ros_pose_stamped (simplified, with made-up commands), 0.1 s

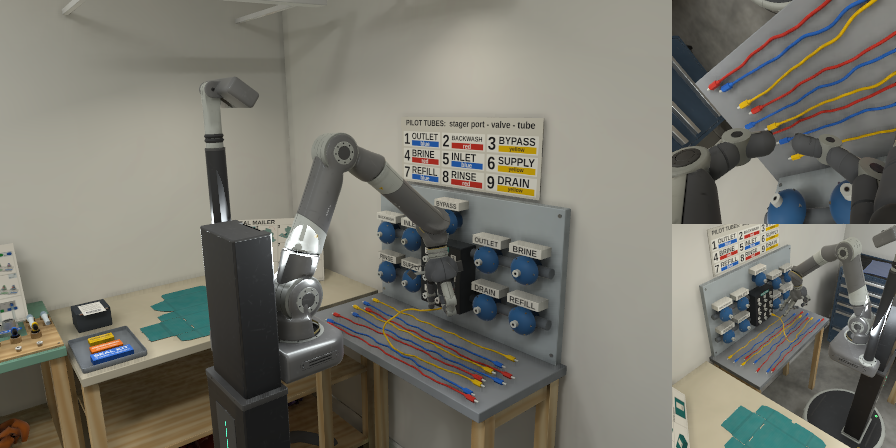R 518 -123 165, -1 -26 -97, 57 79 -22, 16, tips 0 -21 158, 30 123 158, 0 18 160, -30 124 157. Base. Camera -611 -1155 810, 56 80 -23, 81 -58 -4
pose: {position: {x: 0.5183, y: -0.1226, z: 0.1647}, orientation: {x: 0.295, y: 0.947, z: -0.125, w: 0.035}}
gripper: {position: 0.0157}
thumb: {thumb_x: 0.0000, thumb_y: -0.0209, thumb_z: 0.1577}
index: {index_x: 0.0303, index_y: 0.1234, index_z: 0.1582}
middle: {middle_x: 0.0000, middle_y: 0.0181, middle_z: 0.1598}
ring: {ring_x: -0.0303, ring_y: 0.1242, ring_z: 0.1573}
base: {forward: 0.0000, left: 0.0000, turn_left: 0.000}

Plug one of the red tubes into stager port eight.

pose: {position: {x: 0.5121, y: -0.1535, z: 0.1445}, orientation: {x: 0.356, y: 0.929, z: -0.089, w: 0.041}}
gripper: {position: 0.0154}
thumb: {thumb_x: 0.0000, thumb_y: -0.0208, thumb_z: 0.1578}
index: {index_x: 0.0303, index_y: 0.1252, index_z: 0.1572}
middle: {middle_x: 0.0000, middle_y: 0.0185, middle_z: 0.1601}
ring: {ring_x: -0.0303, ring_y: 0.1245, ring_z: 0.1570}
base: {forward: 0.0001, left: 0.0000, turn_left: 0.000}
